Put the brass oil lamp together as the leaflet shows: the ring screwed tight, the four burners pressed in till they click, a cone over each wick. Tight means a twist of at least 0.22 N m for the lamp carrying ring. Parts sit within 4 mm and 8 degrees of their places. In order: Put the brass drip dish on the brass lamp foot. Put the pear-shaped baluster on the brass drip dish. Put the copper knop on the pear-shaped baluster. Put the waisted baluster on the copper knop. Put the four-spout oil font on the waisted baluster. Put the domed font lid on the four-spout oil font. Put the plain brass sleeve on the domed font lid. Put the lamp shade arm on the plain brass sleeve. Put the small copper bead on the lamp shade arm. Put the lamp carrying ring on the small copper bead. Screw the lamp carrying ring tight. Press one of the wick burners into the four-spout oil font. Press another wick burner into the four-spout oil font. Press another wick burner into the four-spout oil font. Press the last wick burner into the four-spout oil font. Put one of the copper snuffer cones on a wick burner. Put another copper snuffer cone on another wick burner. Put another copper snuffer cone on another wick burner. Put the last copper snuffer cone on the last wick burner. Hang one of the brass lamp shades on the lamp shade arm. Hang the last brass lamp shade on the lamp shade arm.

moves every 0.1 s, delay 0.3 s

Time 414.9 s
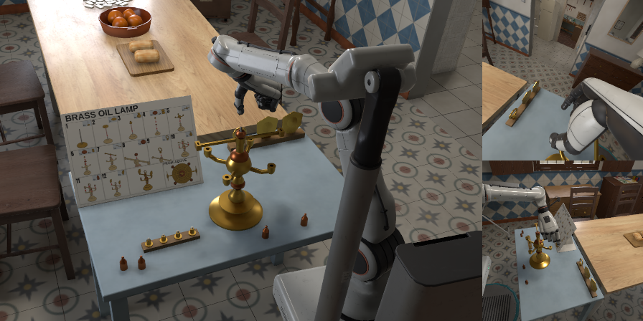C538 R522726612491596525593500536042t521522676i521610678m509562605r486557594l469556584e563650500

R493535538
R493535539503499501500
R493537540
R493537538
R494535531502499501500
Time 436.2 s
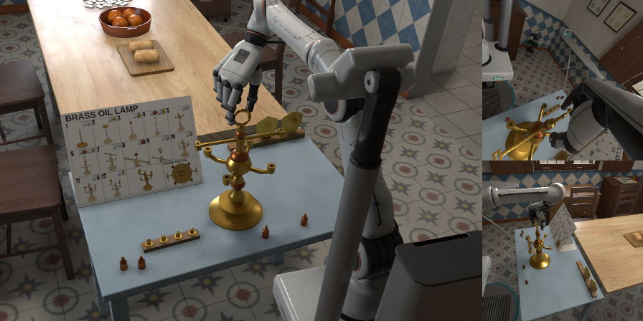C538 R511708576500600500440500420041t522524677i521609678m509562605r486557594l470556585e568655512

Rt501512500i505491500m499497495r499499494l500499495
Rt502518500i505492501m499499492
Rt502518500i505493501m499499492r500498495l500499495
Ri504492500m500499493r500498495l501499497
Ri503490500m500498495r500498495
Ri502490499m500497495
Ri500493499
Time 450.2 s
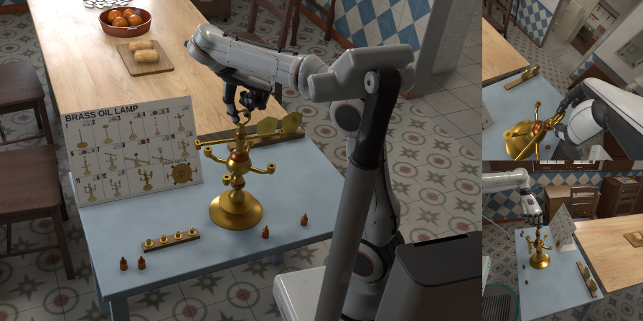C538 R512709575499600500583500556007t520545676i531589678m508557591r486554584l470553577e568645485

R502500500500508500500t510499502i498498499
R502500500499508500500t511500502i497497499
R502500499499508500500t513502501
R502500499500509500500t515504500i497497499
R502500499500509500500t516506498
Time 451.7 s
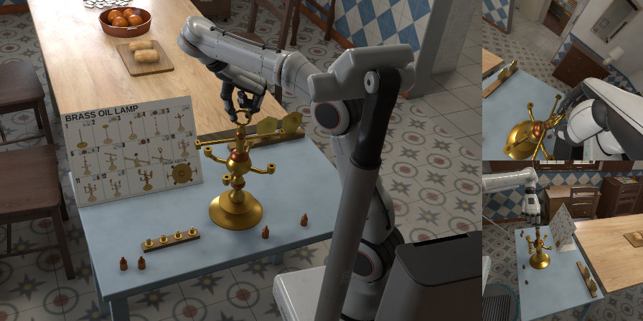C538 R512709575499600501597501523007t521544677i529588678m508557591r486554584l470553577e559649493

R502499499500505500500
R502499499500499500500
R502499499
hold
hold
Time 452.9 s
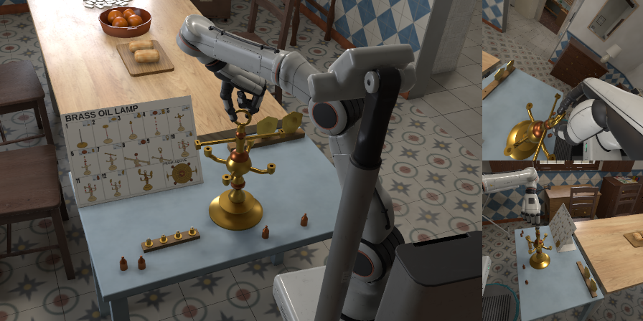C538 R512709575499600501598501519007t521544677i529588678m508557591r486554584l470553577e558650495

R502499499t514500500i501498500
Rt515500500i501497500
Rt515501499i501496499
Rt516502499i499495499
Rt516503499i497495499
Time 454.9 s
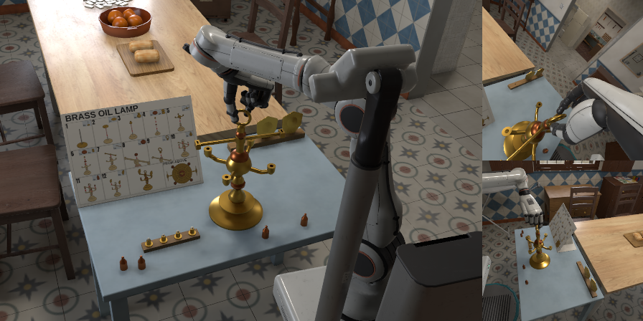C538 R512709575501600500579499562008t529543677i530588678m508557591r486554584l470553577e569644484

R502499500500499500500t497502499
R502499500500494501500t495503498
R501499500500490501500t497502499
R501498500500488501500t503499500
R501498500500488501500t506498501
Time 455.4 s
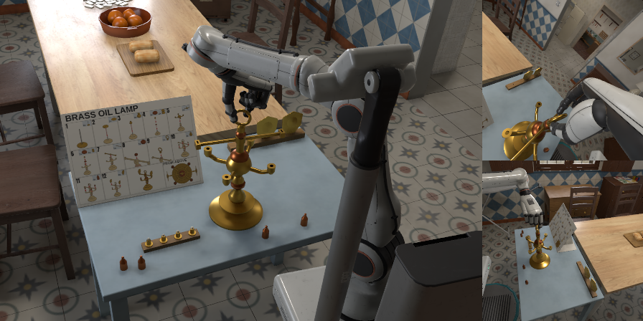C538 R512709575501600501578498562007t529544677i530588678m508557591r486554584l470553577e568645485

R502499500500488501500
R502499500499488501500
R501498500500489501500
R501498500500488501500
R502499500500485500500
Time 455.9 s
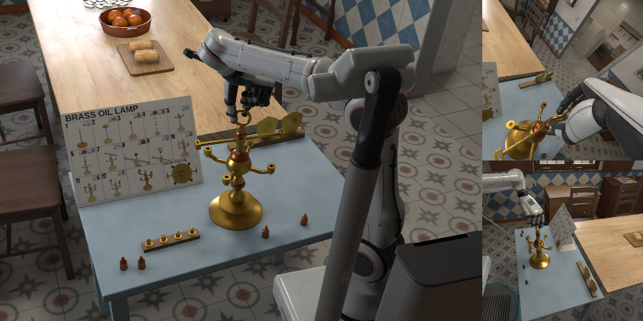C538 R512709575501600500562500578007t533544677i530588678m508557591r486554584l470553577e574643480

R502499501500483500500
R501499500500482501500
R501499500500481501500
R502498500500482501500
R502498500500482500500
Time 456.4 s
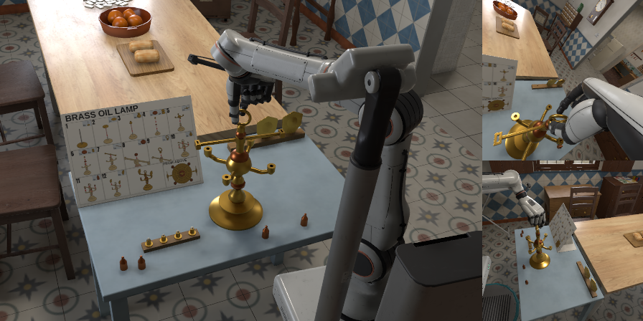C538 R512709575501600499538501593008t533544677i530588678m508557591r486554584l470553577e580642476

R501499501501482500500
R501499501501482501500
R501499500500482501500
R501499500500482500500
R501499500500482500500
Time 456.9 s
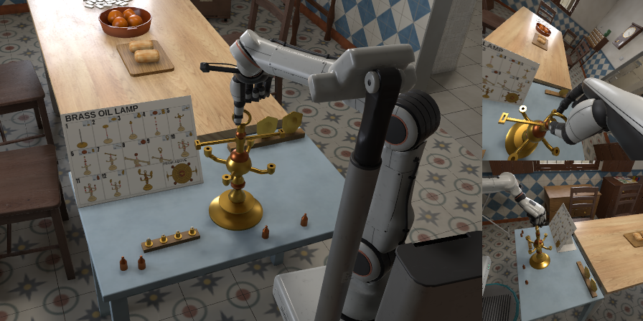C538 R512709576503600499503501600008t533544677i530588678m508557591r486554584l470553577e586641470

R501499500500481501500
R501499501500481501500
R501499501500482501500
R501499501500482501500
R501499500500482500500
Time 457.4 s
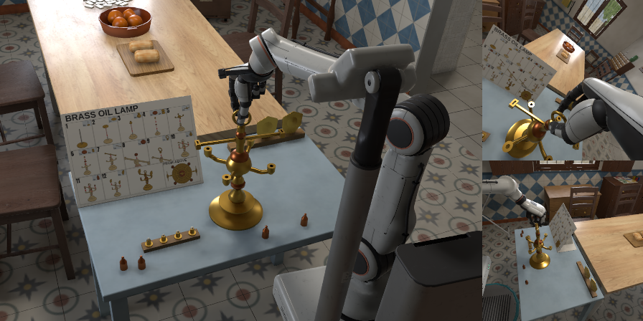C538 R512709576504600500468502595008t533544677i530588678m508557591r486554584l470553577e590641467

R501499500500482500500
R501499500499482500500
R500499500499482500500i500499500
R500500500500482500500i500497500
R500500499500482501500i500495500
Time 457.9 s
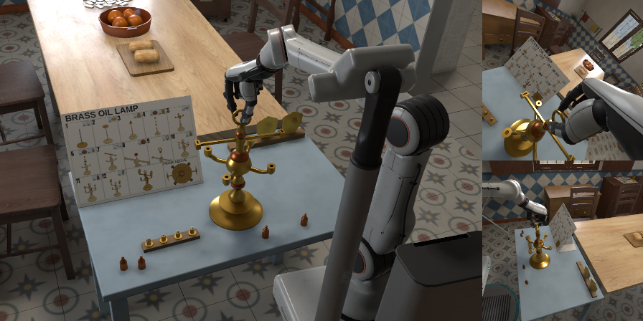C538 R512709577505600501437502577008t533544677i530589678m508557591r486554584l470553577e589641466

R500500498499482501500i501494499
R500500498499482500500i501493498
R500500497499482500500t497500501i502493498
R500500497499482500500t492501501
R500500497499484501500
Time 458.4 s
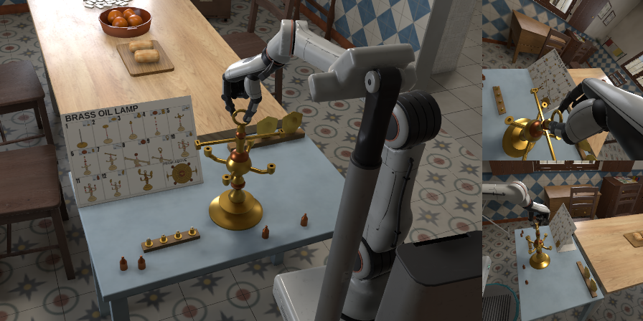C538 R512709578505600503414502552009t535543677i529589679m508557591r486554584l470553577e587641471

R500501498499484501500t490502500i502494498
R501500498499483500500t491503499
R501501498500481500500t491503498
R501500498500481501500
R501500499499481500500
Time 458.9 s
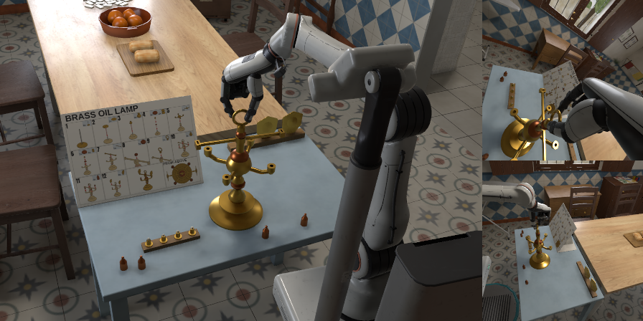C538 R511708578503600505403502524010t537542678i531589679m508557591r486554584l470553577e584641477

R501500499499481500500
R501500499500480500500
R502500499500480500500
R502500500500480500500
R502500500500483499500
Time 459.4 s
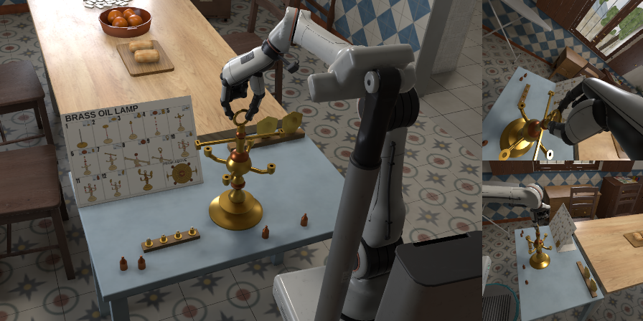C538 R510709578501600507400501490009t536543676i531589679m508557591r486554584l470553577e581643485

R503500500500490499500
R503500501
hold
hold
R503500501500496499500
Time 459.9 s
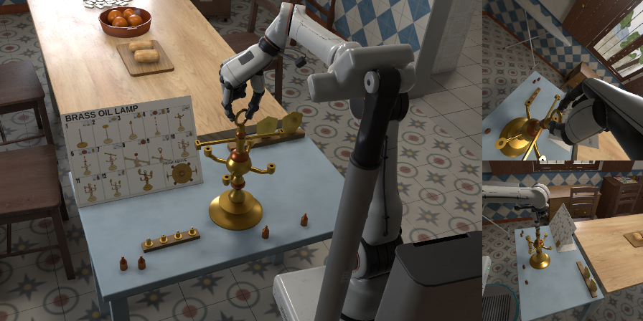C538 R510709578498600509406501466008t536544676i532590679m508557591r486554584l470553577e578645493

R503500501500489499500
R503500500500483500500
R503500500500480500500
R503500501500480499500
R503500501500480499500
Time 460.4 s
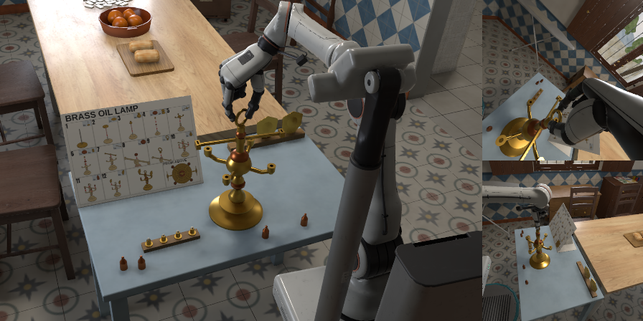C538 R510709577497600508410501457008t536544676i532590679m508557591r486554584l470553577e577646495

R503500501500482499500
R503500502500489499500
Rt488499502i497496499
Rt483497502i496493498
Rt483495502i496490497
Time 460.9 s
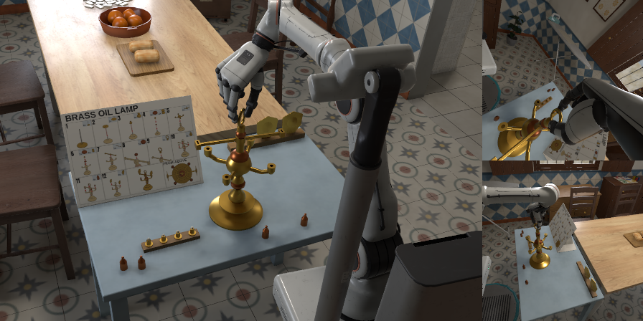C538 R510708577494600507429500430007t536545676i532591679m508557591r486554584l470553577e573649504

R501500502501500499500t493495501i499494498
R501500502501504499500t500499500i501501501
R501499503500508500500t503499499i502505501l500500501
R502499502500512500500t502499499i502506501l500500501
R502497501501516500500t500497500i502505501l501500500
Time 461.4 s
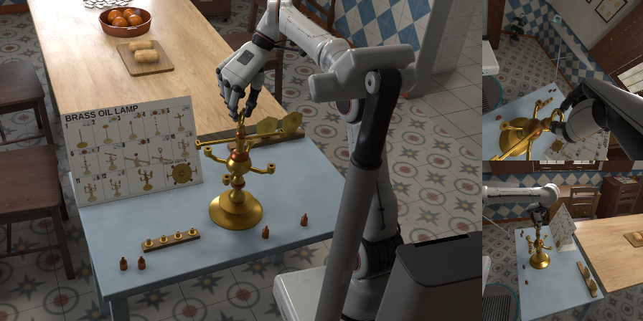C538 R510709577494600507428501430005t532545677i527586677m508557591r486554584l470553577e573650505

R502490499501518500500t500497500i502504500l501500500
R503481500501518500500t494490500i497507500m501502506r500501504l501500502
R503471504501517500500t491491500i495506500m501501508
R502466509501516499500t490493500i495503500m501501508r500500504l500502505
R500466516501514498500t493498500i495500499m500502507r499502506
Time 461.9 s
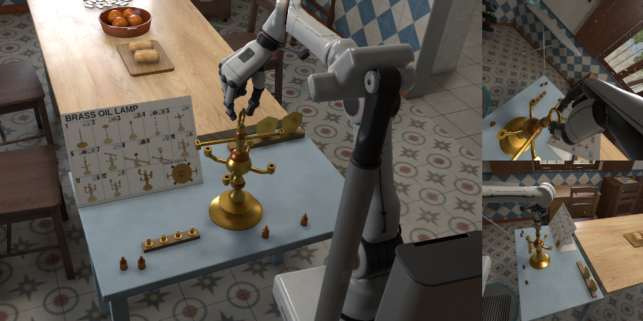C538 R511706578497600508412502452012t534542677i531594679m508557591r486554584l470553577e576647499

R498469516500513496500t496499500i496500499m500503506l500501504
R499477500498513495500m500503505r500502504
R501486485498515495500t499500500m500501502l501500501
R503499481498516495500m500501501r500501501
R503514487497515496500m500501501
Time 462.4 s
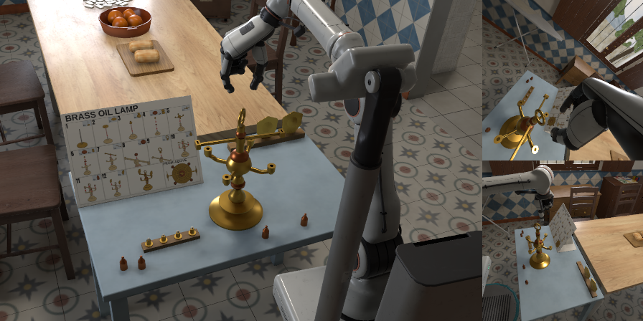C538 R511690584505600507402506479025t522534677i522599678m509560603r486556593l469555584e576647498

R503528495498511497500
R502531499499506499500
R501523499
R501513499
R502505499501500500500
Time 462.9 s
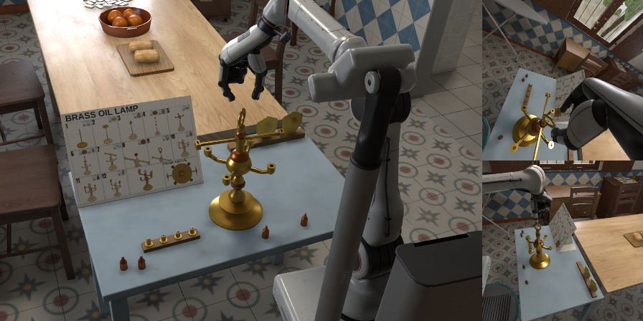C538 R512696578513599499401513503026t522534677i522600678m509562605r486557594l470555584e578644490

hold
hold
hold
hold
R500504498
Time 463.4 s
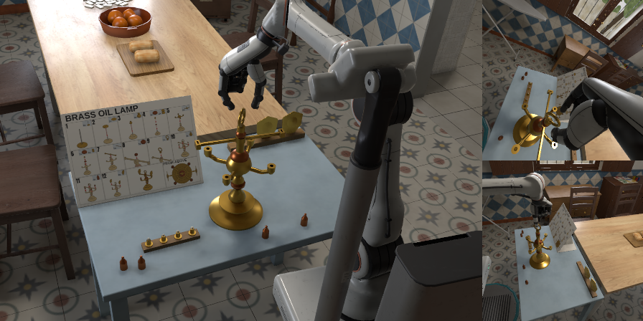C538 R512702578513599499401513505026t522534677i522600678m509562605r486557594l470555584e579644488

R499509496500501501500
R500512496
R501511498
R501511500
R501508500
hold
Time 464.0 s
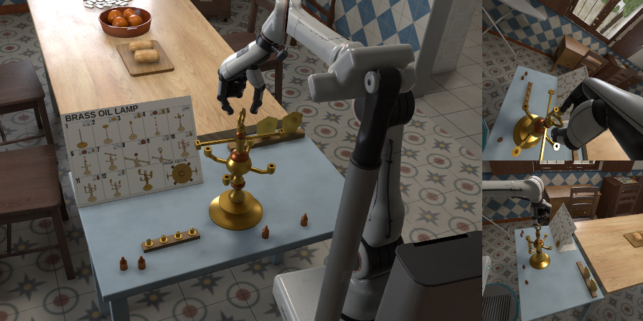C538 R512706577513599499401513505026t522534677i522600678m509562605r486557594l470555584e579643487

hold
hold
Rt501511500i504493500m499499492r500499494l500499495
hold
Ri504492500m499499493r500499494l500499495
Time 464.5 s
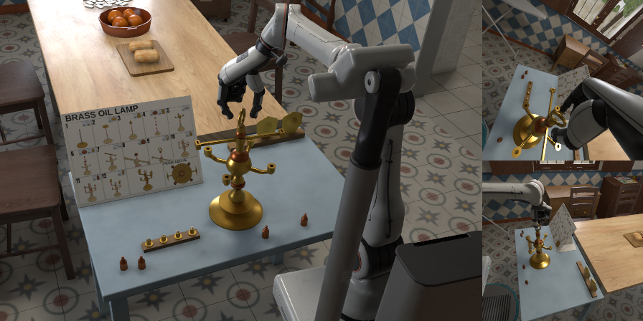C538 R511709577512599499401512505026t522534677i522600678m509562605r486557594l470555584e579643487

Ri503494500m499498495r500498495l501499497
Ri503496500m500497495r500498495
Rm500497495
hold
Ri501499500
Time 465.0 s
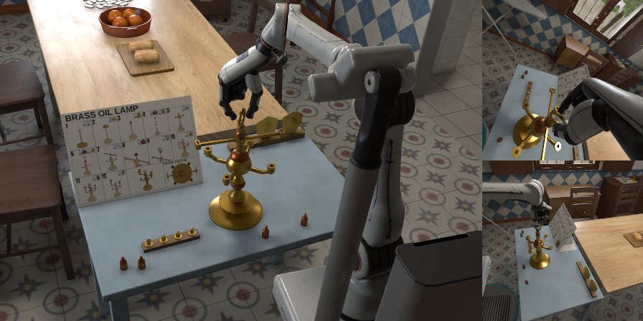C538 R511709577512599499401512505009t523544677i528589678m507560595r486554586l470554578e579643487

hold
hold
R501500499500496500500
R501500498500489500500
R501500499500484500500
R500500499500483501500
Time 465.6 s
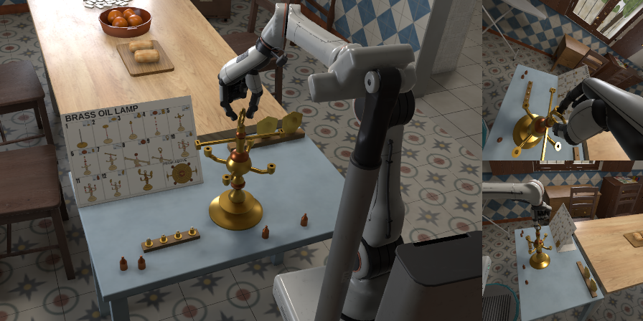C538 R511709577512599499401512505006t523545677i530588678m508557591r486553584l470553577e579643487

R500500499500483501500
R501499498500484500500
R501499499500483500500
R500499498500483500500
R500500498500483500500
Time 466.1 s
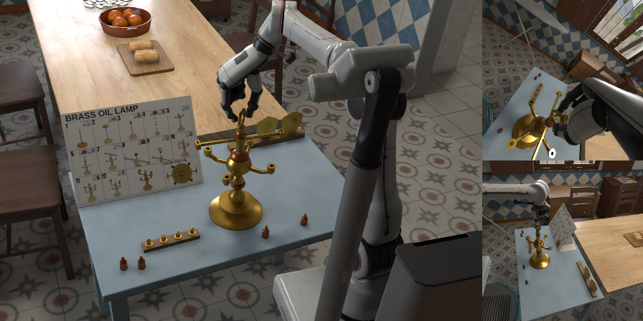C538 R511709577511599504404512475006t523545677i530588678m508557591r486553584l470553577e577645493

R500500498500483500500
R501500499499483500500t499501500
R501500499499483499500t497503500
R501500498500483499500t495504499
R501500498500483500500t493506498
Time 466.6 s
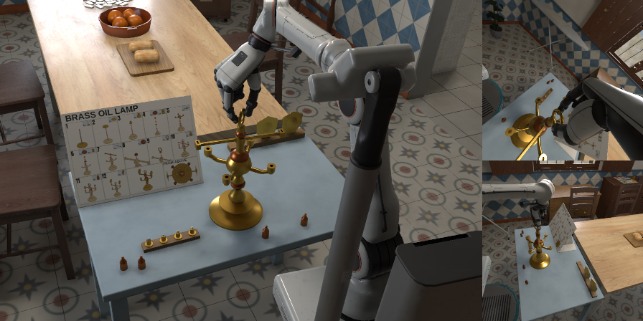C538 R511709576508599509417512446008t525543677i530588678m508557591r486553584l470553577e574647499

R502500498500482500500t492507498i501497499
R501500498500482500500t491508497i501495499
R501500498500487499500
R500500498499494499500
Rt493500500i499500500
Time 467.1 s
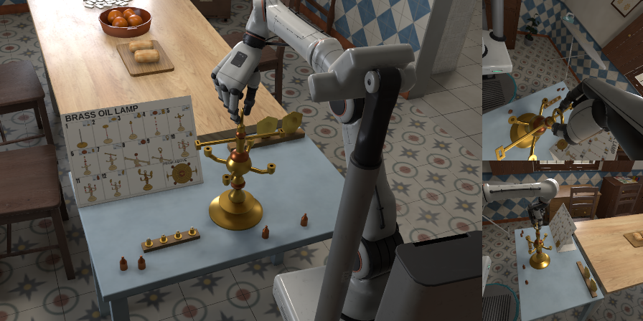C538 R511709576504599512438512422007t524545677i530589678m508557591r486553584l470553577e570651505

R500499499500499499500t493499500i499501500
Rt493500500i499502500
Rt493501500i500502500
R500499499500502500500t496501500i500501500
R500499499500506500500t501500500i500499500l500500501
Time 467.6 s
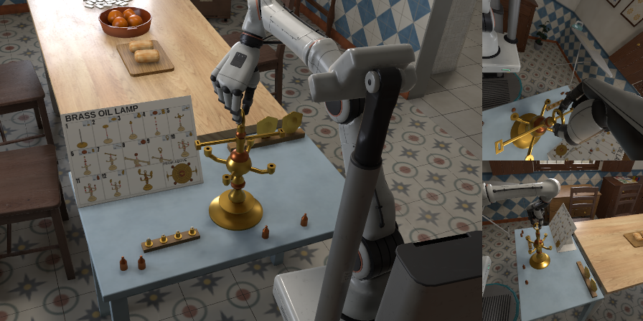C538 R511709576504599512445512417007t522544677i529588678m508557591r486553584l470553577e568652508

R500499500500510500500t500499499i500499500l500500501
R500498501500514501500t500498499i500501500l501500500
R501494500501517501500t500497500i501503500l501500500
R501488500501517500500t500497500i501504500
R501480499501518501500t500491500i498509500m501501506r500501504l500500502
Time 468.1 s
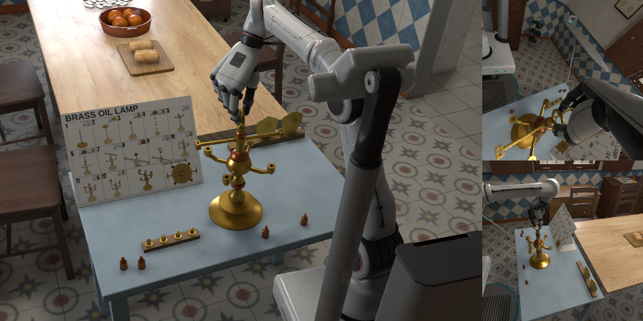C538 R510709576506599511436512424008t522543677i529588678m508557591r486553584l469553577e569651506

R501474500501518501500t499493500i495507500m501501508l501500502
R502474500501518501500i495505500m501501508r500503508l501502505
R501482500501518501500i495502500m500503507
R501488500501518501500m500503506l500501504
R501490500501518502500i498501500m500503504r499501502
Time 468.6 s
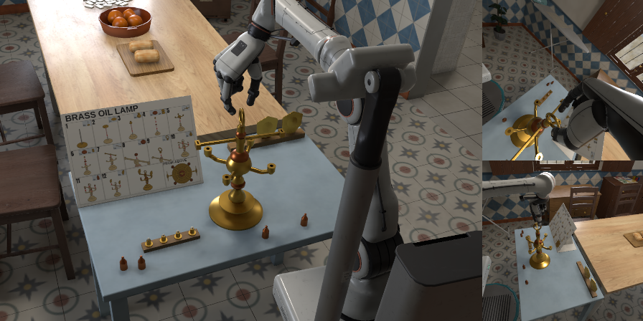C538 R510700576509599508415512449022t522534677i526598678m509558598r487554587l470553579e573648501

R501491500501518502500i499500500r499501502l500500502
R501491500501518501500m500501501
R501491499501518501500
R501491499501518501500
R501492500501518501500
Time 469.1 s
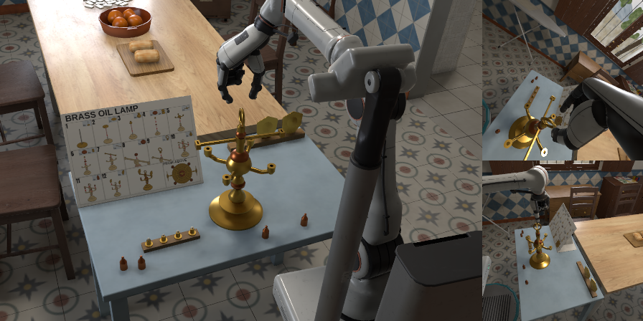C538 R510694577510599505402511482025t521534677i522600678m509562605r486557593l470555585e577645493

R501493500501518501500
R501493499501518501500
R501493499502518501500
R502493499502518501500
R502494499501518501500
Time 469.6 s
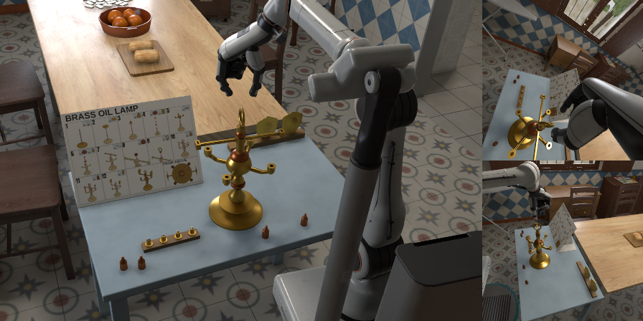C538 R510690577511599502402510516026t521534677i522600678m509562605r486557594l470555585e580643485

R502495500501518501500
R502496499501518501500
R502496499501518501500
R502496499501517501500
R502496499501517501500
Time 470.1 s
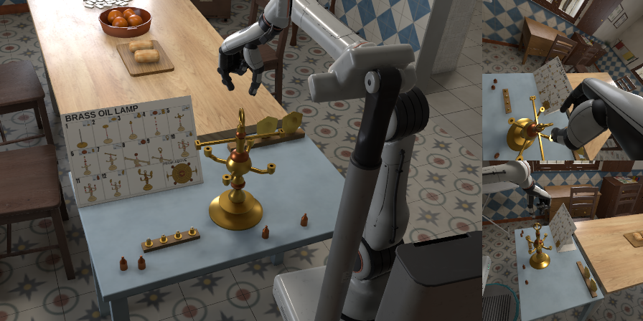C538 R510688577509600499414509550026t521534677i522600678m509562605r486557594l470555585e583642477

R502497498501518500500
R503498499501517500500
R503498499501517501500
R502499499500514501500
R502499498500510500500
